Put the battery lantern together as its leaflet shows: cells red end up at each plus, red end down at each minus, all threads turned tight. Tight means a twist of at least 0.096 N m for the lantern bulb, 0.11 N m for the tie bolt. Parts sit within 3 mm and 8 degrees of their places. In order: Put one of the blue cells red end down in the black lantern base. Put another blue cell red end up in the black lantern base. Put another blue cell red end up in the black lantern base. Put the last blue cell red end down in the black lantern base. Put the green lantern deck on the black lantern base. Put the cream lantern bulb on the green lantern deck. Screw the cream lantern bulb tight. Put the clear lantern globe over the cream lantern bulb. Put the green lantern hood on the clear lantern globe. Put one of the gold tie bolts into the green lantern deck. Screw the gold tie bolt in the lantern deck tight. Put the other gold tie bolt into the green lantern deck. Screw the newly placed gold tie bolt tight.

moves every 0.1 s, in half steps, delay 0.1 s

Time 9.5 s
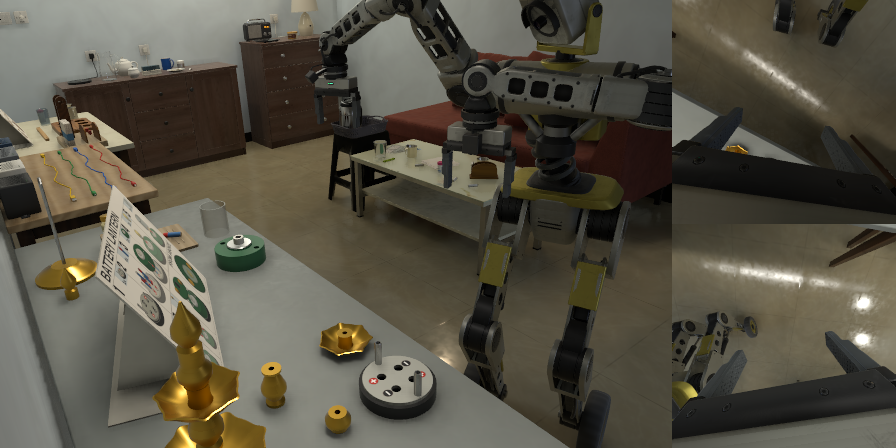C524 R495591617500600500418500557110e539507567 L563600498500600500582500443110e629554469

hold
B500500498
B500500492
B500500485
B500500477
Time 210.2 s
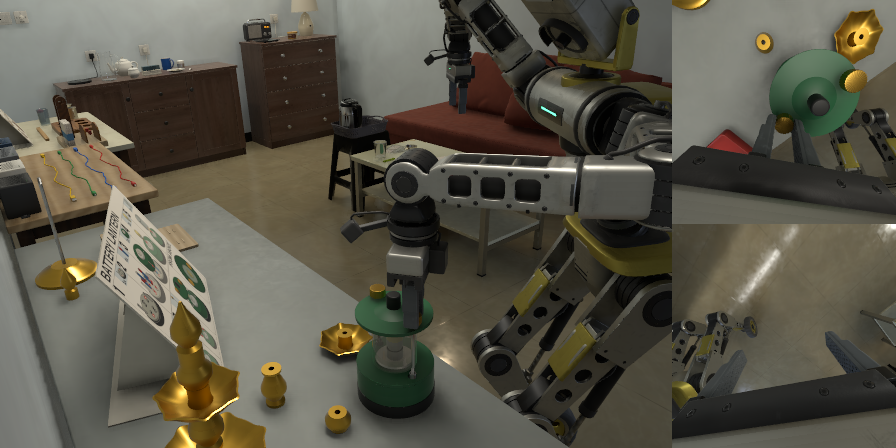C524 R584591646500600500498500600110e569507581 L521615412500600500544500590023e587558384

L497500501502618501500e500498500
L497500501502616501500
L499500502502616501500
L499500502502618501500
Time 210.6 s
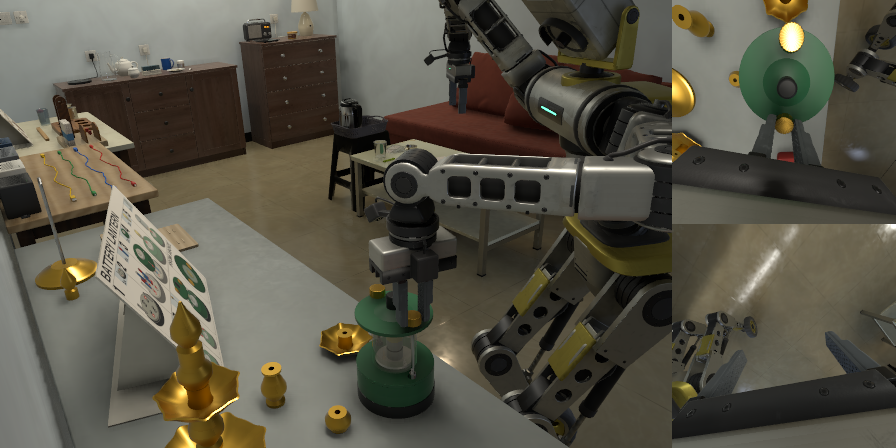C524 R584591646500600500498500600110e569507582 L520615411500600500599500511023e587558384

L499500504500618500500e497498501
L499500504500616500500
L499500504502616501500
L497500501502614501500
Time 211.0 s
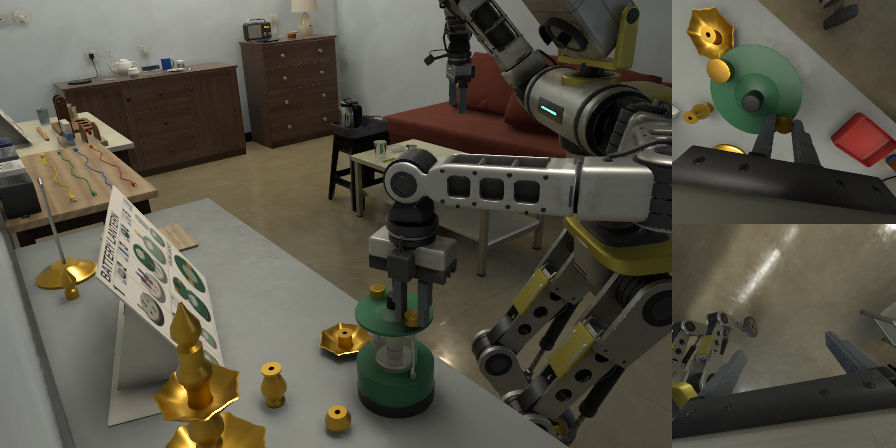C524 R584591646500600500498500600110e569506582 L520615412500600500578500437023e587558384

L499500502500600500500
L499500504500580500500e499492502
L499500502500546500500
L499500502502516501500
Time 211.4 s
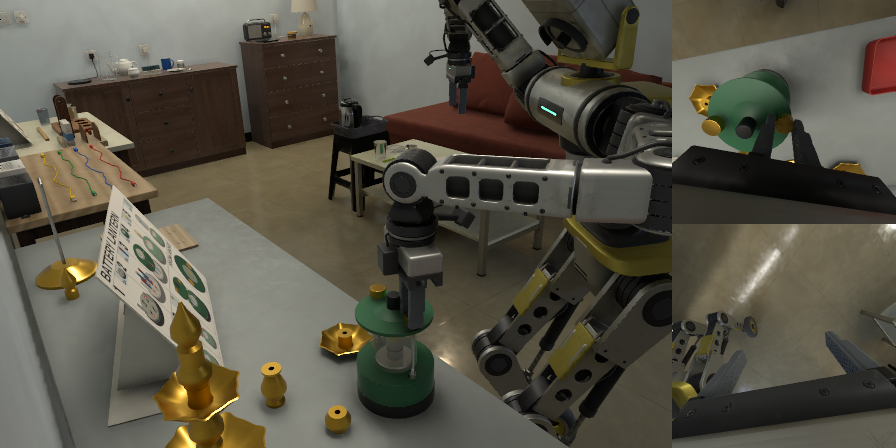C524 R584591646500600500498500600110e569507581 L520615412500600500510500401023e587558384

hold
hold
L499500502500500500512
hold
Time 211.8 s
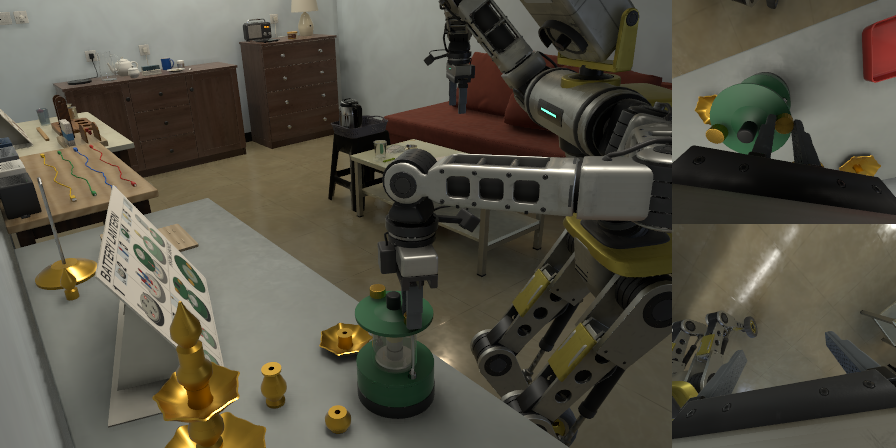C524 R584591646500600500497500600110e569507581 L520615412500600500507500400023e587558384

hold
hold
L500500500500492500500
L500500500500458500500
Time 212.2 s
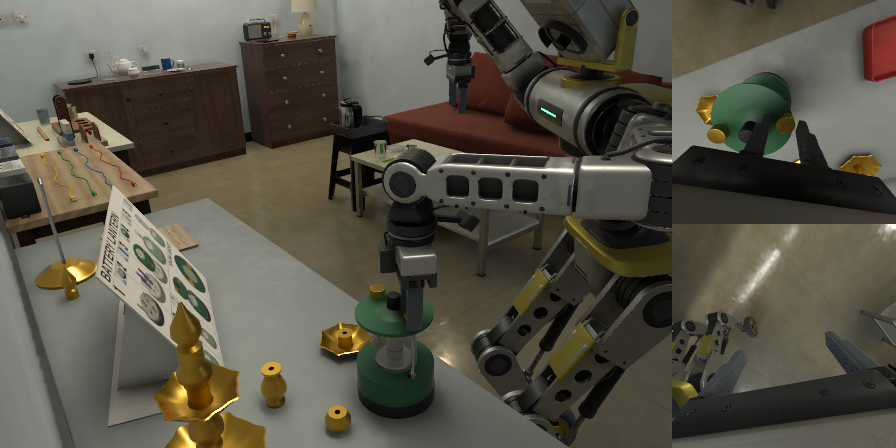C524 R584591646500600500498500600110e569507581 L520615412500600500506500400035e587558384

L500500500500420500500
L503500499500398500500
L503500499500388500500
L500500500500384500500
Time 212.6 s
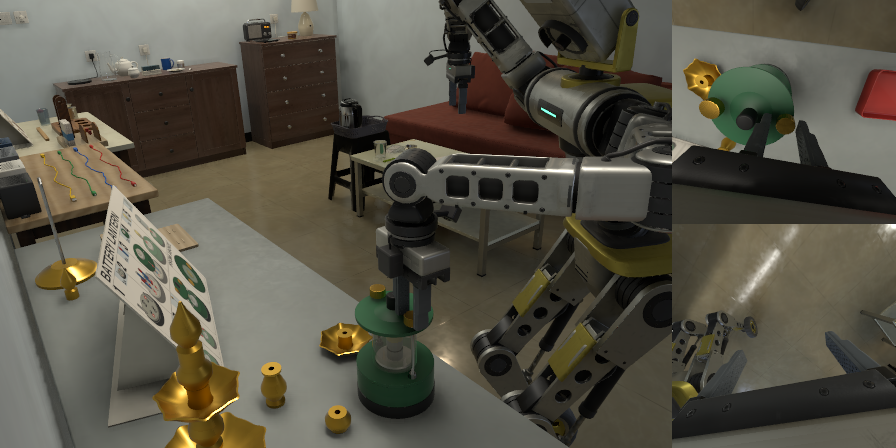C524 R584591646500600500498500600110e569507581 L520615412500600500556500417035e587558384

L500500500500384500500e497494501
L500500500500384500500
L500498500500382500500
L500500500500382500500
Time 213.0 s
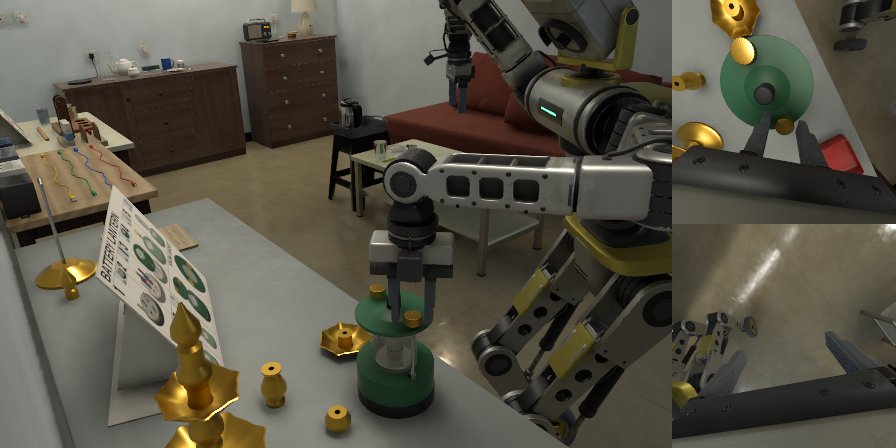C524 R584591646500600500498500600110e569507581 L520615412500600500600500491035e587558384

L500500500500384500500
L502500501500384500500e502492501
L500500500500382500500
L500498500500382500500
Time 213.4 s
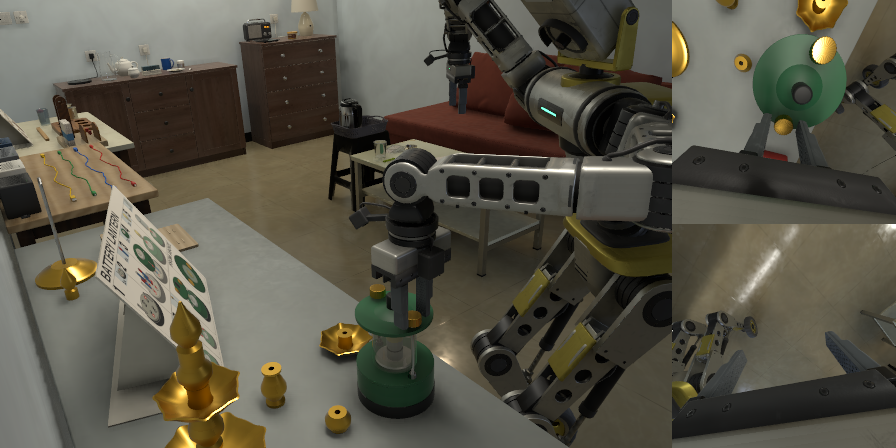C524 R584591646500600500498500600110e569507581 L520615412500600500569500572035e587557384

L500500500500384500500
L500500500500384500500
L500500500500384500500
L500500500500384500500e500496500
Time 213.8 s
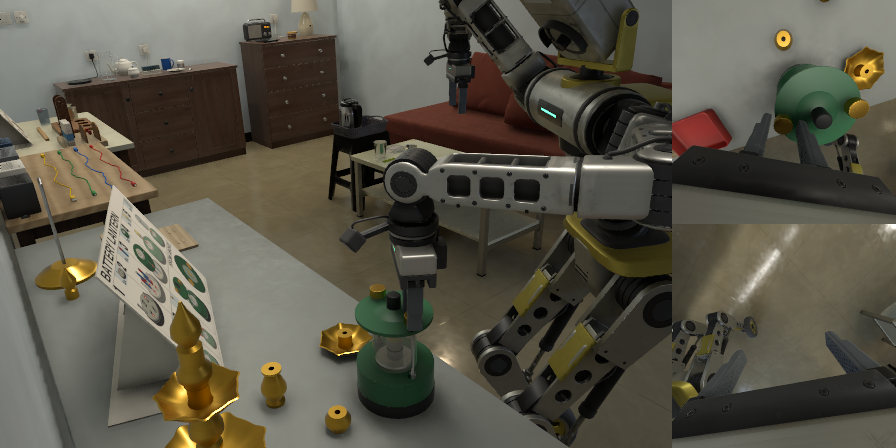C524 R584591646500600500497500600110e569507581 L520615412500600500487500599035e587557384

L500500500500382500500
L500500500500382500500
L500502500501384498500
L500500500501384498500e497496501
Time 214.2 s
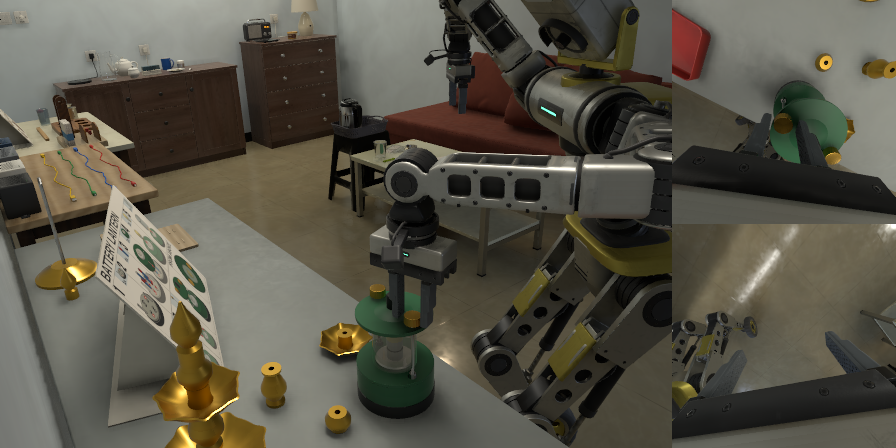C524 R584591646500600500498500600110e569507581 L520615412500600500409500542035e587557384

L500500500500384500500
L500500500500392500500
L500500500500406500500
L500500500500444500500e499490502
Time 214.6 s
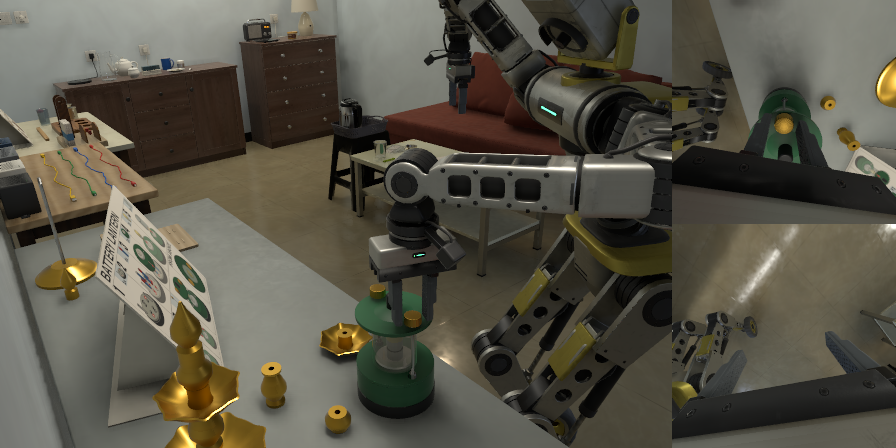C524 R584591646500600500498500600110e569507582 L520615412500600501405500468035e587557384

hold
L499498502500498500500
L500500500
L500500500501500498465
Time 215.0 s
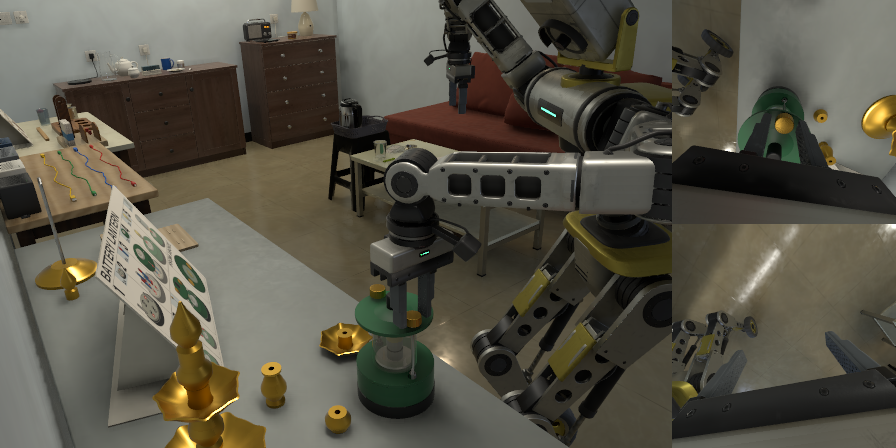C524 R584591646500600500498500600110e569507581 L520615412500600501416500445035e587556384

hold
hold
hold
L500500500500508500500
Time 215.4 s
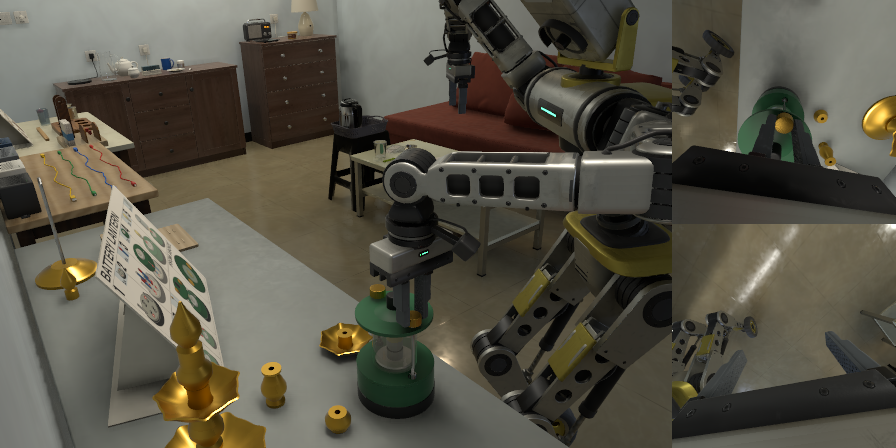C524 R584591646500600500497500600110e569507581 L520615412500600501416501445023e587556384

L500502500500540500500
L502502501500578500500
L502502501499602502500
L502502501500612500500
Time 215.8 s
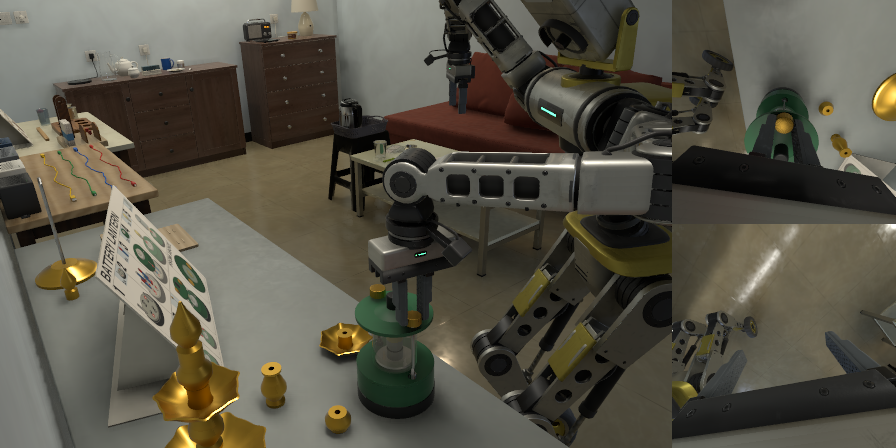C524 R584591646500600500498500600110e569507581 L520615412501600500404501474023e587556384

L500502500500616500500
L500502500502616501500
L500502500502616501500e503500499
L501502498499618502500
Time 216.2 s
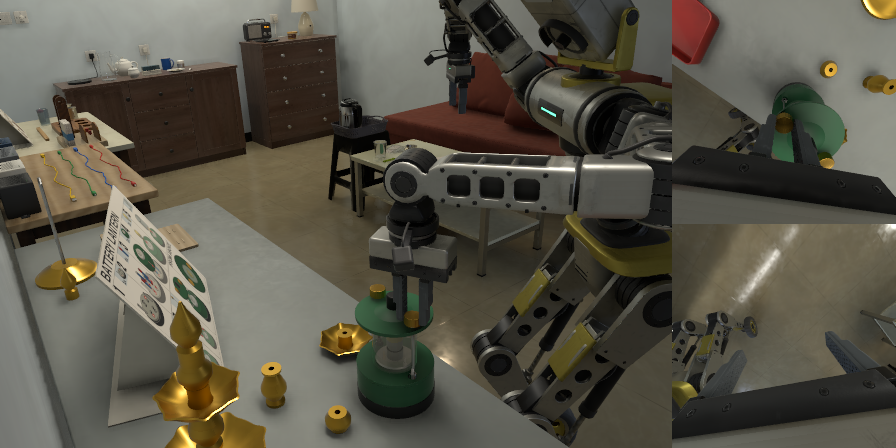C524 R584591646500600500498500600110e569507581 L521615412501600500418500557023e587557384

L501502498499618502500
L500502500502616501500
L500502500502616501500e500498500
L500502500502618501500
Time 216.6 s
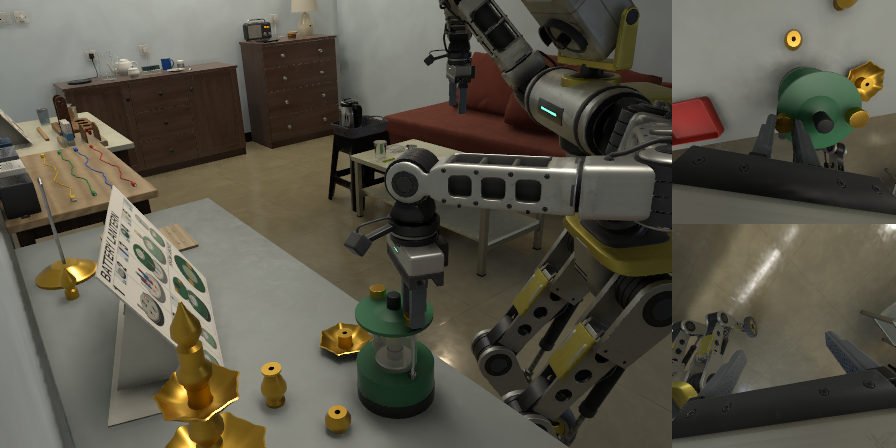C524 R584591646500600500498500600110e569507581 L521615412500600500493500600023e587558384

L500502500502618501500
L500502500500616500500
L498502499500616500500
L498502499501618498500e497498501
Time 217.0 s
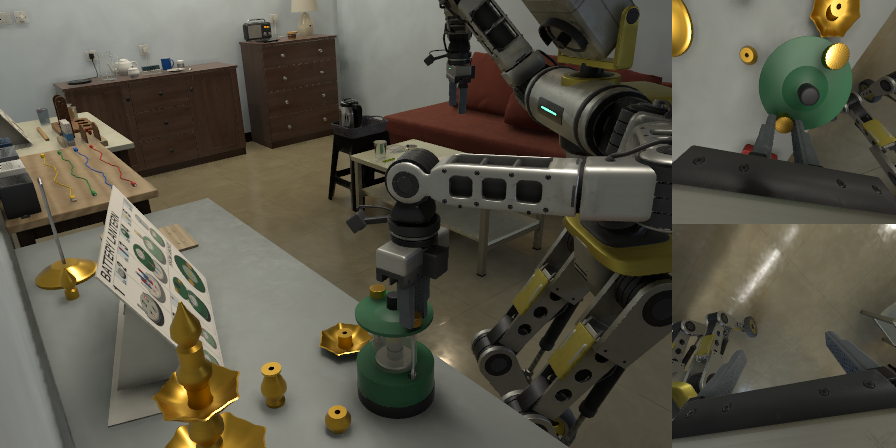C524 R584591646500600500498500600110e569507582 L521615411500600500574500568023e587558384

L498502499500618500500
L499502502502616501500
L499502502501616498500
L499502502500618500500e499494502
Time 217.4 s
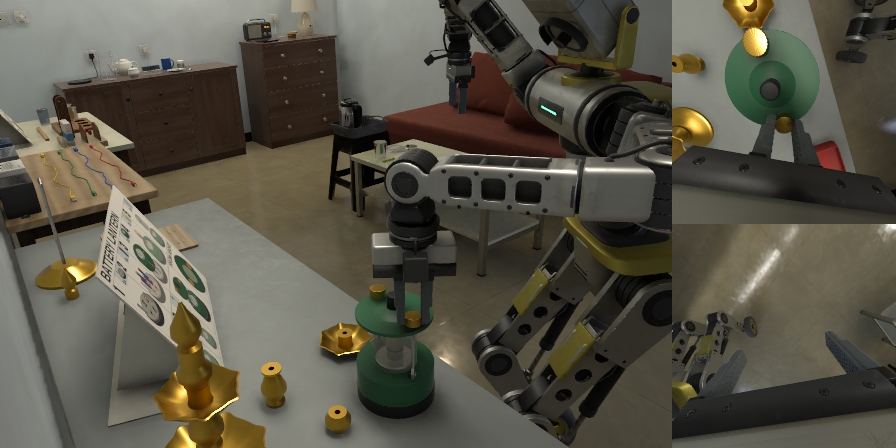C524 R584591646500600500498500600110e569506582 L520615411500600500599500485023e587558384

L499502502500618500500
L499502502501616498500
L499502502501606498500
L499502502500592500500
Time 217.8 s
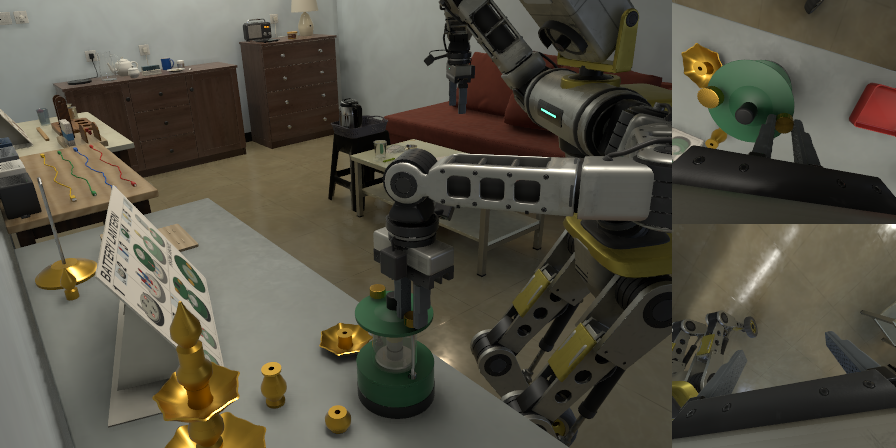C524 R584591646500600500497500600110e569507581 L520615412500600500541500409023e587558384

L500502500500556500500
hold
L500502500500502500500
hold
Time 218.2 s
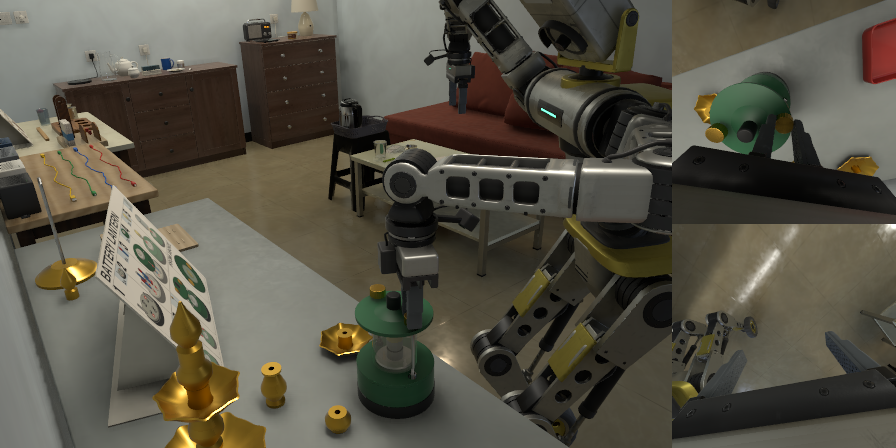C524 R584591646500600500497500600110e569507581 L520615412500600500508500400023e587558384

L500502500500500500512
hold
hold
hold
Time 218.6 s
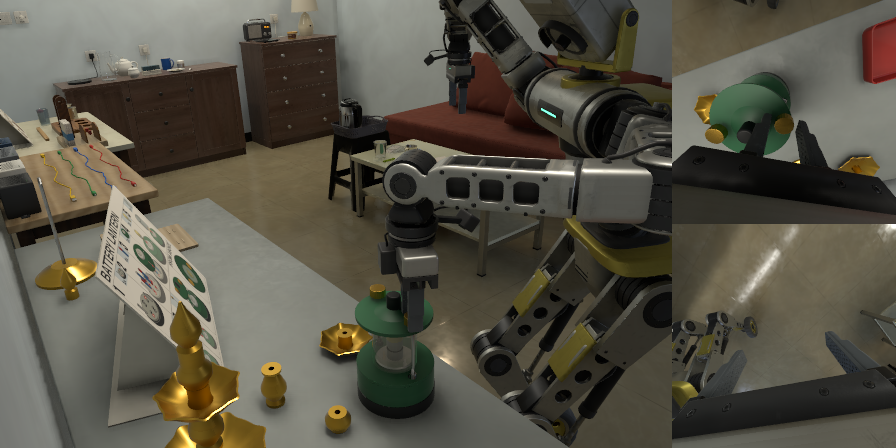C524 R584591646500600500498500600110e569507581 L520615412500600500508500400035e587559384

L500500500500492500500
L500500500500460500500
L500500500500422500500
L500500500500398500500e497494501
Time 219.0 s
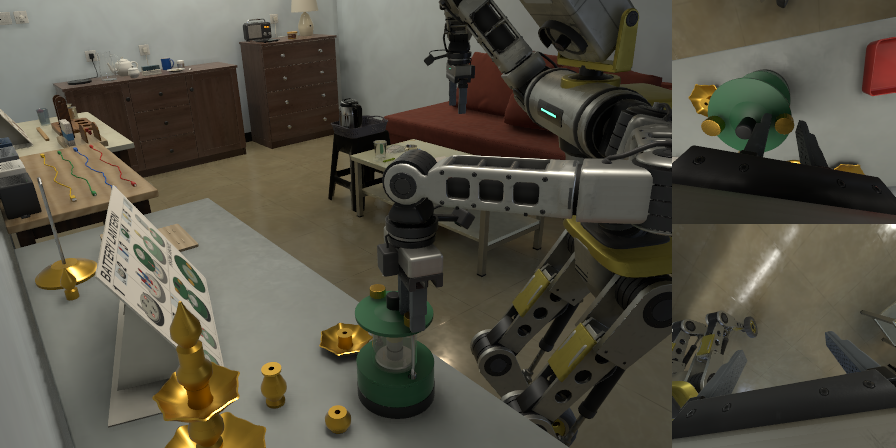C524 R584591646500600500498500600110e569507581 L520615412500600500529500404035e587559384

L502500501500388500500
L502498501500384500500
L501500498500384500500
L500500500500384500500e500496500
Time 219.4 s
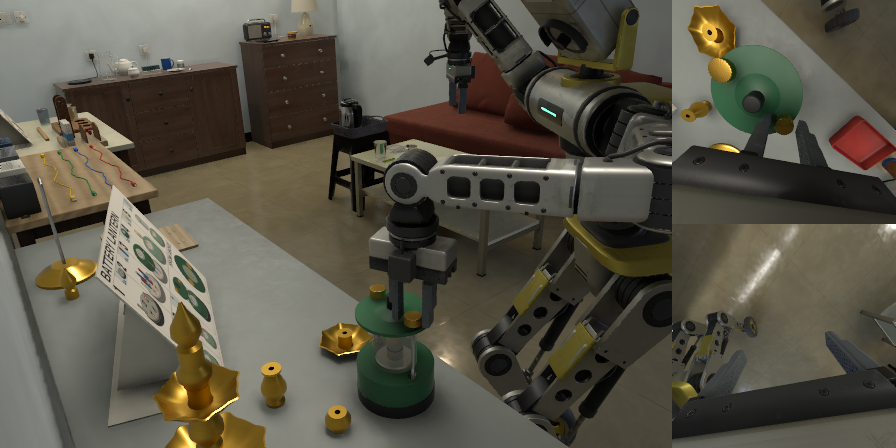C524 R584591646500600500498500600110e569507581 L520615412500600500591500459035e587558384

L500500500500384500500
L500498500500384500500
L500500500500382500500
L500500500500382500500e502492501
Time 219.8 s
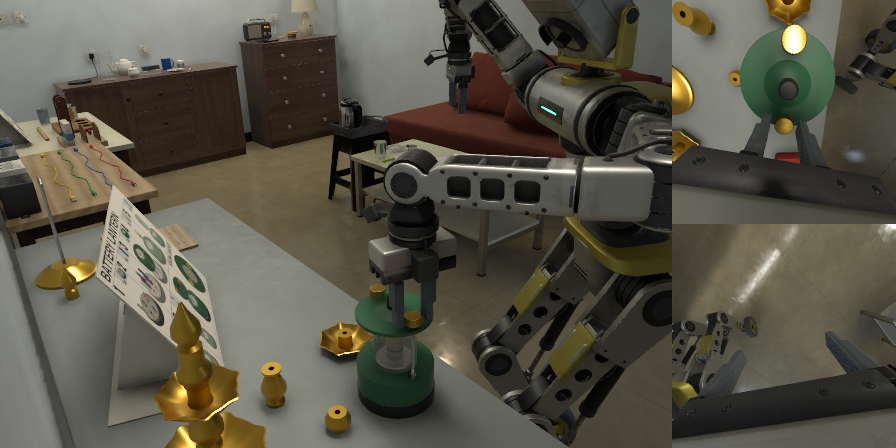C524 R584591646500600500498500600110e569507582 L520615412500600500589500546035e587558384

L500500500500384500500
L500498500500384500500
L500500500500382500500
L500500500500382500500
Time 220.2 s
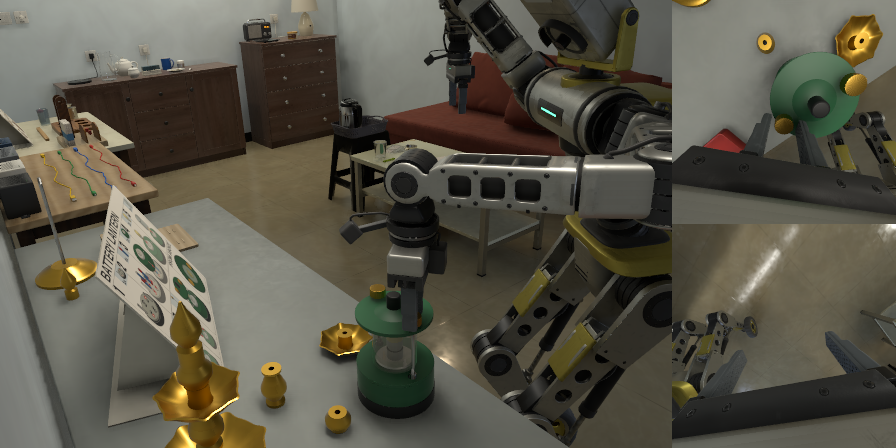C524 R584591646500600500498500600110e569507581 L520615412500600500520500598035e587557384

L500500500501384498500
L500500500501384498500e497496501
L500500500498384499500
L499500502498384499500
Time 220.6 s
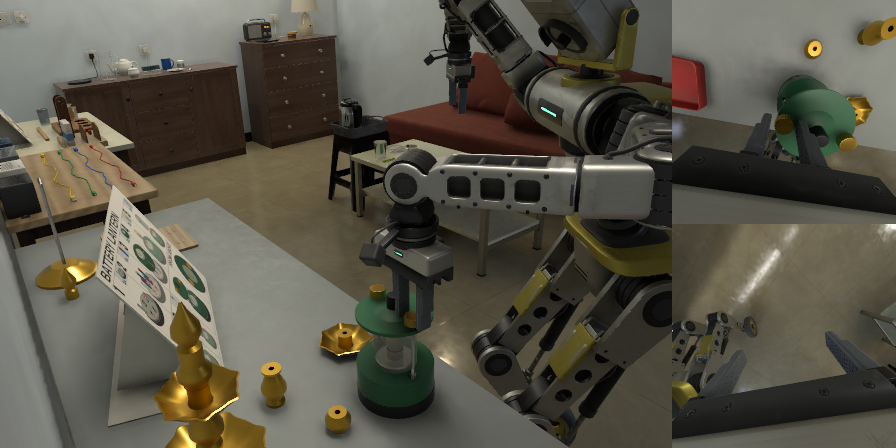C524 R584591646500600500498500600110e569507581 L520615412500600501436500577035e587557384

L501502503500382500500
L500500500500382500500e502492501
L501500498500386500500
L500498500500394500500
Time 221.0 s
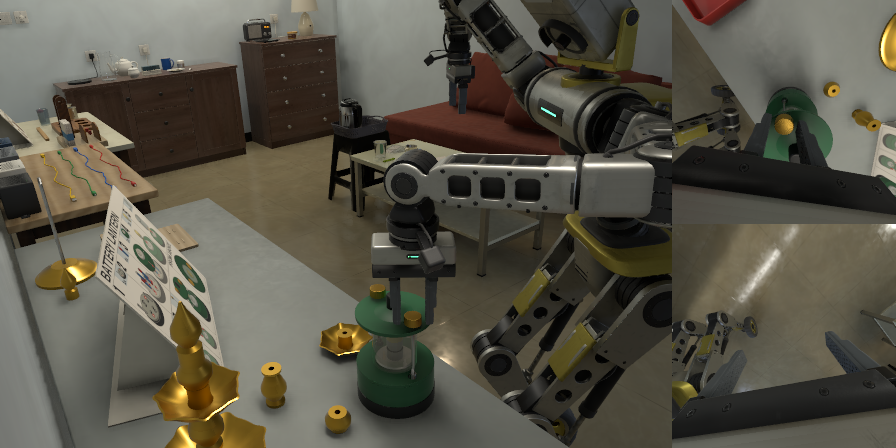C524 R584591646500600500498500600110e569507581 L520615412500600500401500487035e587556384

L500500500500408500500
L500500500500444500500
hold
hold
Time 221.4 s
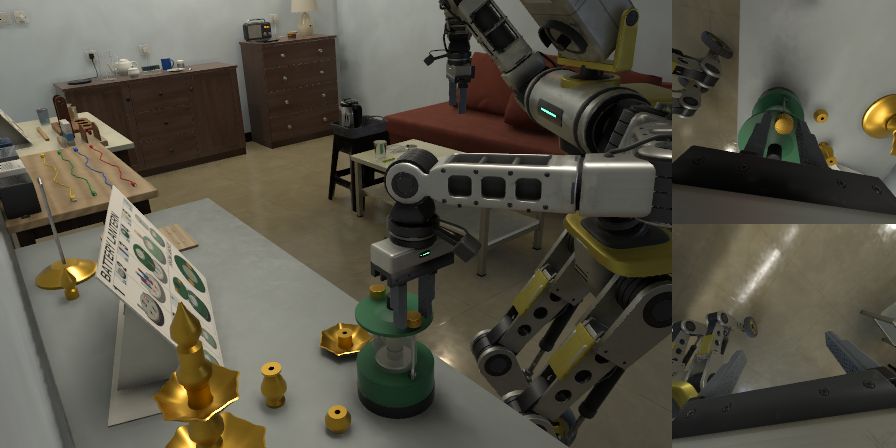C524 R584591646500600500498500600110e569507581 L520615412500600500416500446035e587557384

hold
L500500500500500500465
hold
hold
hold
